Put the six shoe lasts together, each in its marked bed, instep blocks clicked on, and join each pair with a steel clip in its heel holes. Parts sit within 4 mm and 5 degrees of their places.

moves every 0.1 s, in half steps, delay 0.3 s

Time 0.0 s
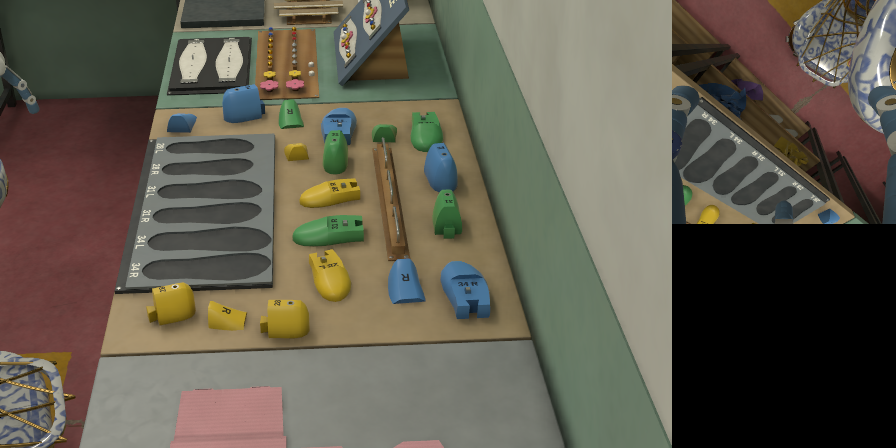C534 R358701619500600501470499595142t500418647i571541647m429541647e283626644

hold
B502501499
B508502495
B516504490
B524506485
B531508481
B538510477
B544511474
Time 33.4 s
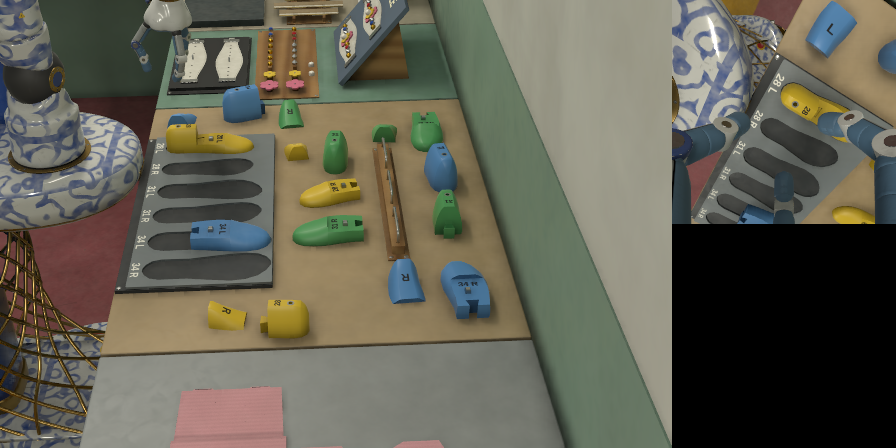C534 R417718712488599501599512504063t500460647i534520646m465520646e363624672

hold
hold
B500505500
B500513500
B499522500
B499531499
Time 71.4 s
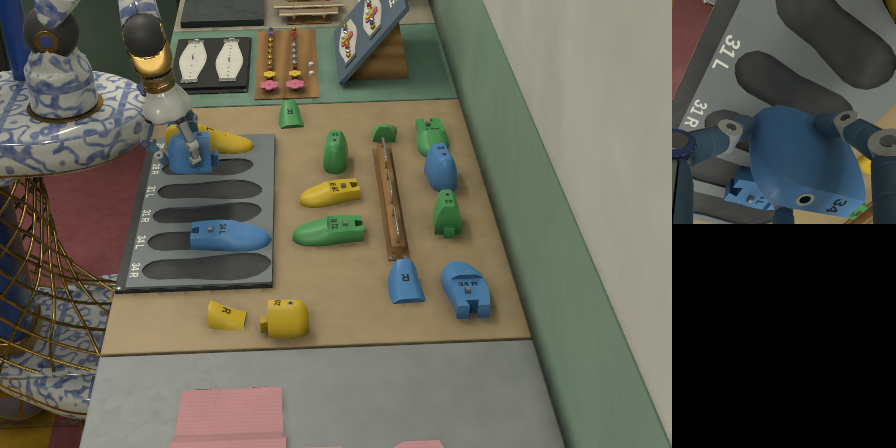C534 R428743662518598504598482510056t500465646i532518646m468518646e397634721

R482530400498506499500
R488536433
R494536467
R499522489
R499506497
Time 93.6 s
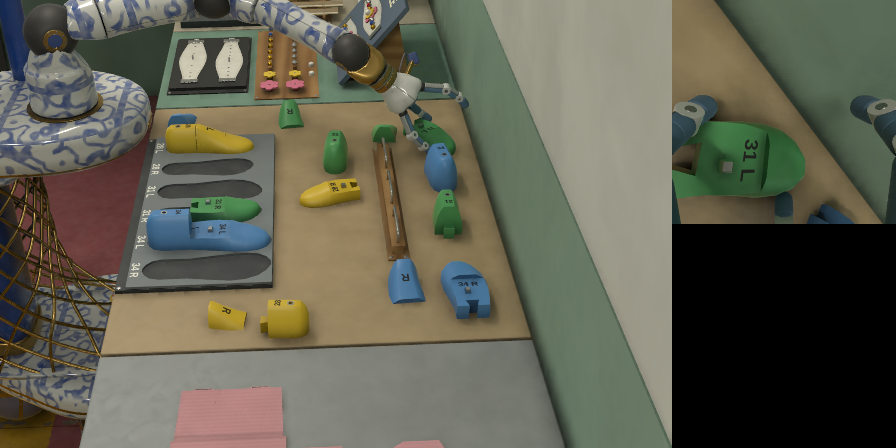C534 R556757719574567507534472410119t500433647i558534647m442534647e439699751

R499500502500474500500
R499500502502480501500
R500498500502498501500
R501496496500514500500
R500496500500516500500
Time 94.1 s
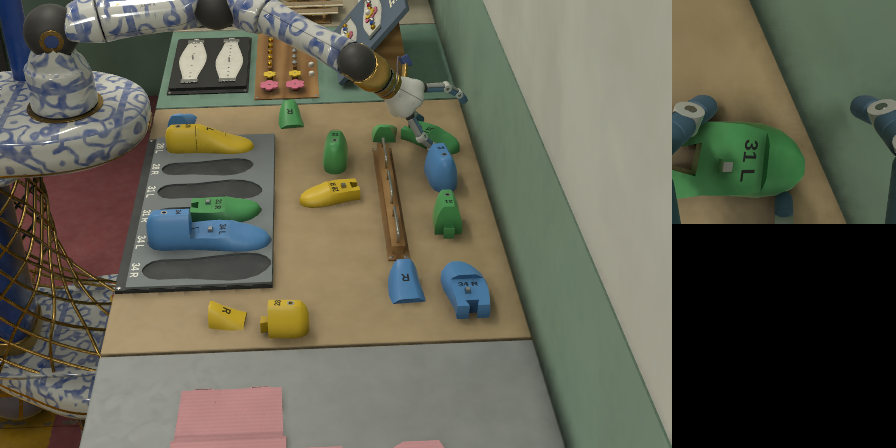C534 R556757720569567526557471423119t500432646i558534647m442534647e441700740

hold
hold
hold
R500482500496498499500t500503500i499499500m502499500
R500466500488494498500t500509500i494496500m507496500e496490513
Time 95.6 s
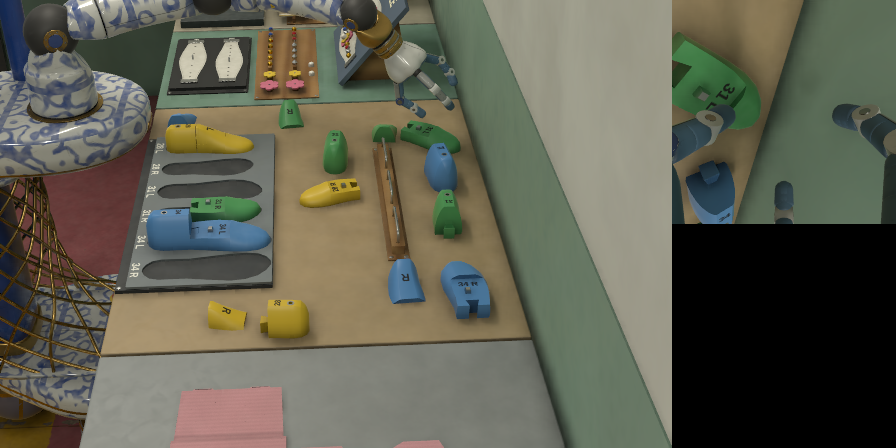C534 R556742718567574494573433488088t500447647i545526647m455526647e438697753

R500536500445472516500t500501500i501501500m499500500
R499534502458478512500
R499520502477488507500
R498508499i501500500
hold
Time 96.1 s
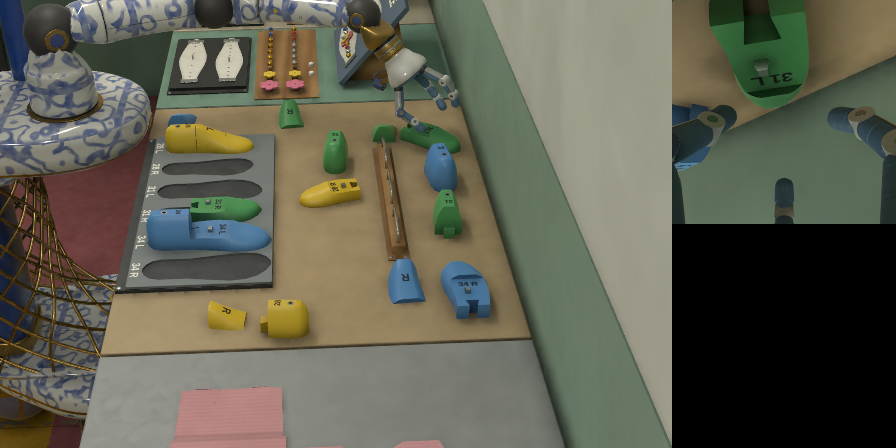C534 R555750717562572469576456549084t500448647i542525646m457525646e438707758

hold
R500514500504502501500
R498530499
R498538499e501522498
R497534501502500501500t500503500i498499500m503499500e498524499
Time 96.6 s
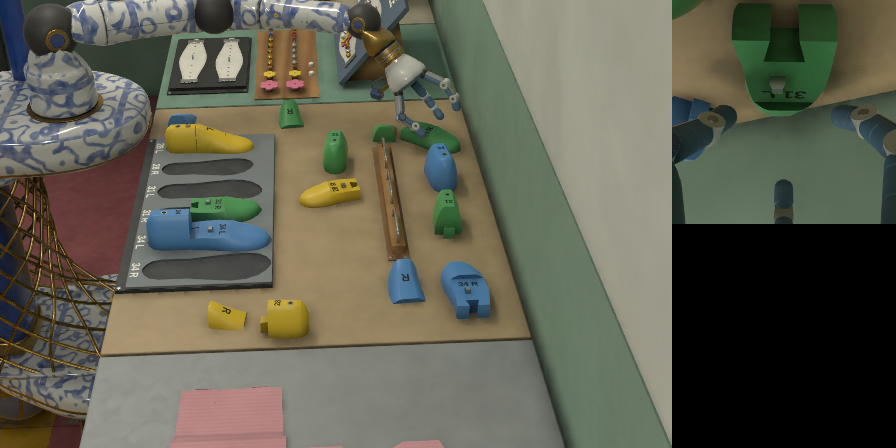C534 R555753717561571465574465557086t500449647i544525647m456525646e437710759

R497522501t500505500i496498500m505498500
R496510501t500505500i496498500
Rt500501500i499500500m501499500
Rt500505499i494496499m506496499
R500500500t500510499i487493498m512493498
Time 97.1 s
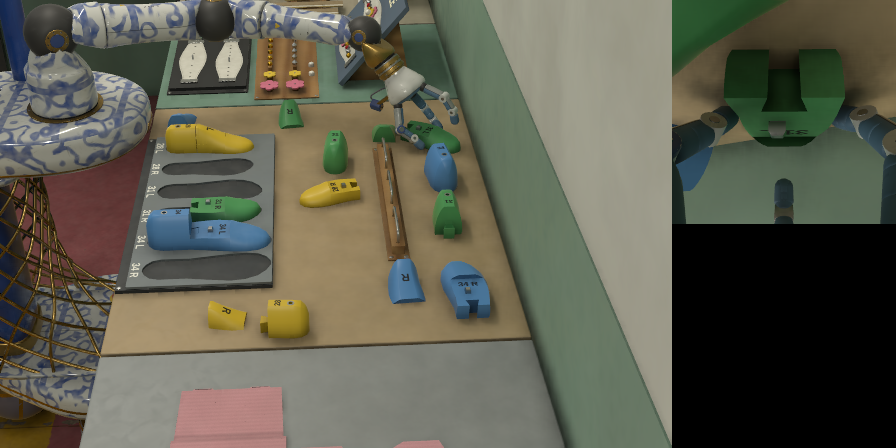C534 R555760717560572466575464556082t500451647i543525647m458524646e437714758

R500500500t500515497i482489496m518490496
hold
Rt500516497i483485495m511493497
Rt500516497i485483495
hold
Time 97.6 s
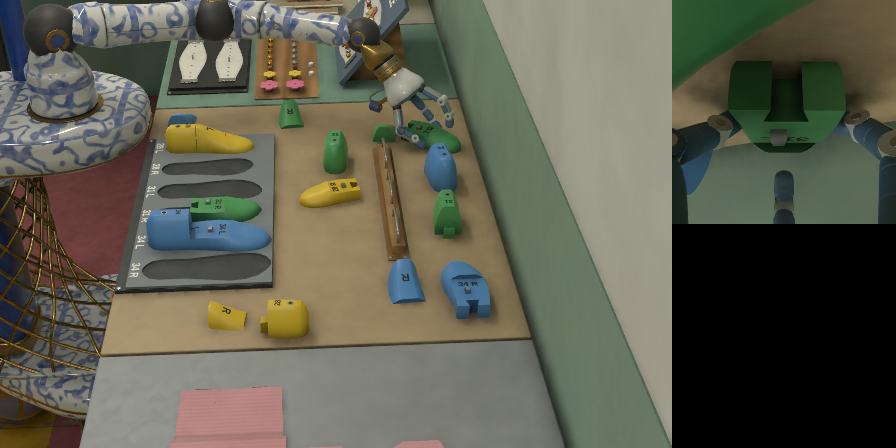C534 R554761718560572466575464556065t500456646i537524646m470517645e437714759

Ri486481495
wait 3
Ri487480495
hold
hold
Re499488502
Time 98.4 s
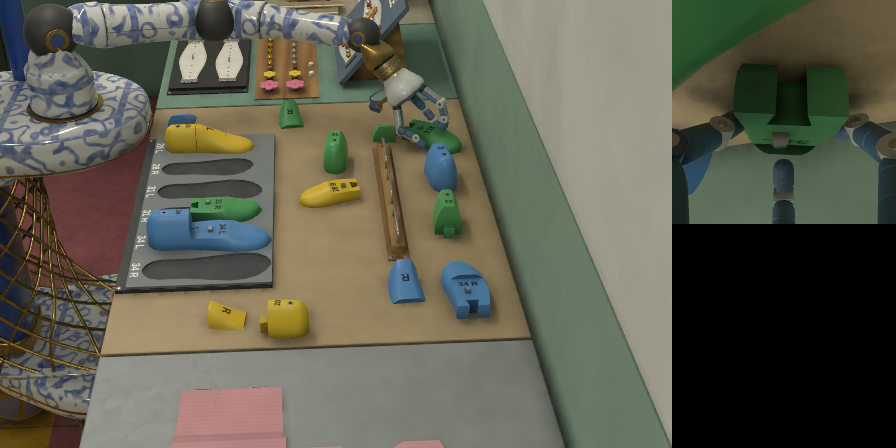C534 R554761718560572466575464556055t500458646i535525646m481510642e437714758

Re501472504
Re502460501
Ri487480495e503456497
R500496500
Re501444490
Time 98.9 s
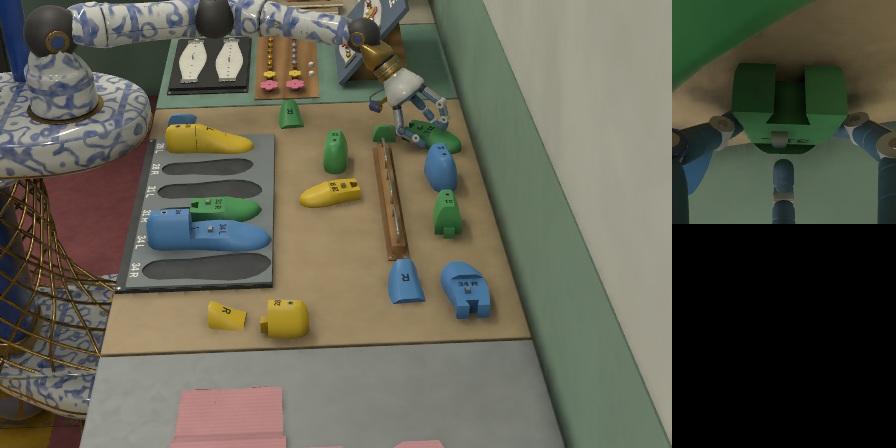C534 R554761718560572466575464556056t500457646i535525646m481510642e437713759

R499502502500500500500
R499498502
Re506420462
Ri487479495e508408450
Re506426454
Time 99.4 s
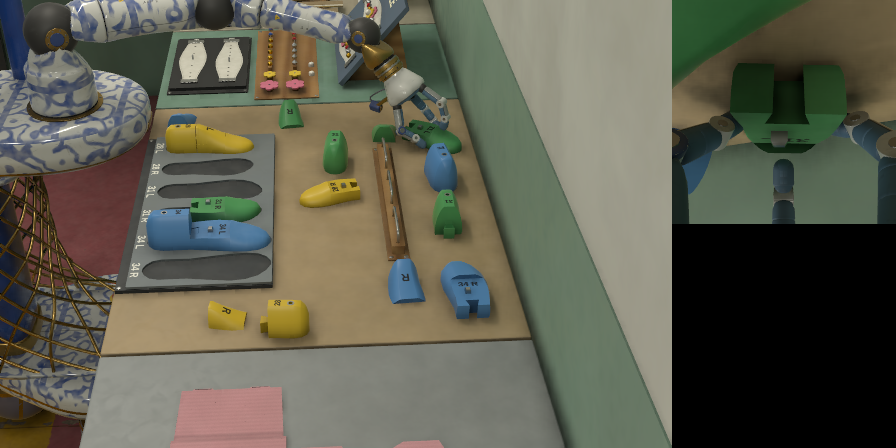C534 R554761718560572466575464556056t500457646i536524646m481510642e438707758

Re502462467
R501486503
R499468497500498500500e499468483
R491446495500496500500
R475424486500494500500
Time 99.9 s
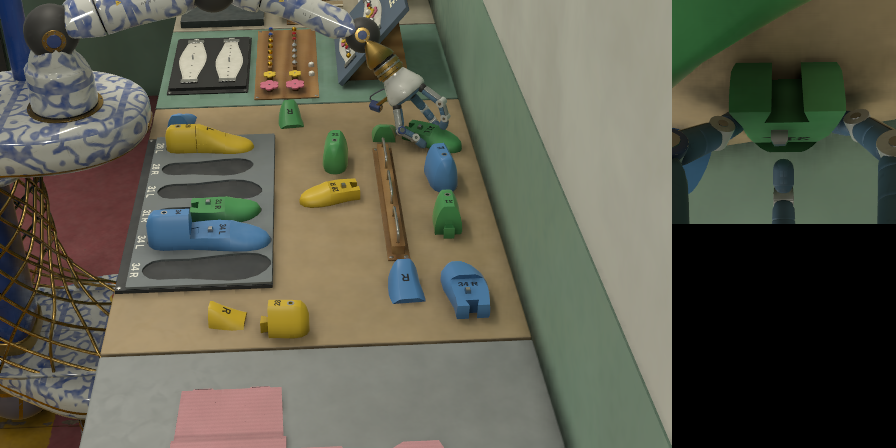C534 R554761718560572466575464556056t500458646i538523647m481510642e439694750

R453420477500490500500
R431430466500488500500
R413456456499488502500
R403476450499486502500
R398490451499484502500
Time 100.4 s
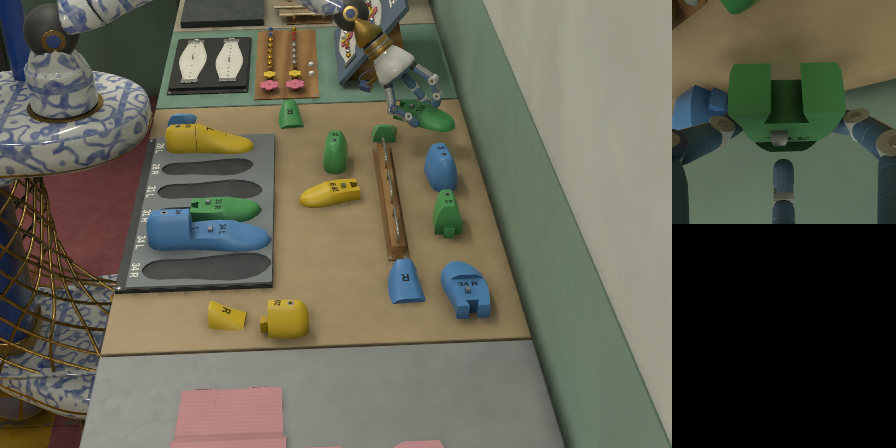C534 R547745715563572470571464560057t500458646i538523647m481510642e434677748

R399498449499484502500
R399500449499484502500
R399500449499484502500
R397500448499484502500
R399500449499482502500
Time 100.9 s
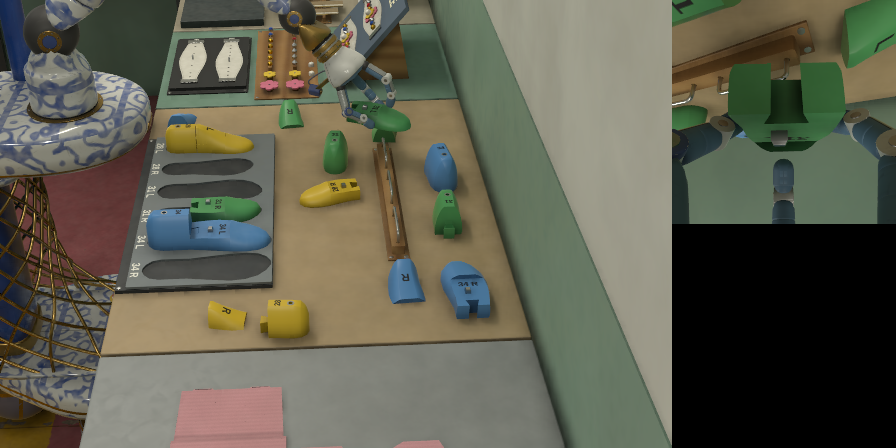C534 R522741703566571478562464570057t500457646i538523647m481510642e419651737

R401500450499482502500
R399498447499482502500
R399498449501484503500
R399498449502484501500
R401498450500484500500
